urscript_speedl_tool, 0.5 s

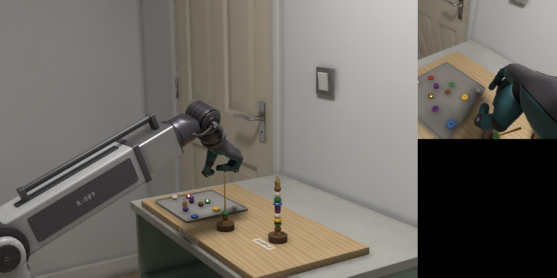R 13 465 1639, -22 94 26, 78 0 63, 15, tips 17 24 104, 17 71 105, 7 36 86, -9 31 78, -18 31 69. Base. Camera 615, -1 22 98, 100 3 0

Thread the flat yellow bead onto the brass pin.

speedl(in_tool([0.042, 0.050, 0.187, -0.16, 0.01, 0.41]), a=5)
rq_move(216)
set_thumb([0.000, 0.000, 0.000])
set_index([0.000, 0.000, 0.000])
set_middle([0.000, 0.000, 0.000])
set_ring([0.000, 0.000, 0.000])
set_little([0.000, 0.001, 0.002])
set_base([0.000, 0.000, 0.000])
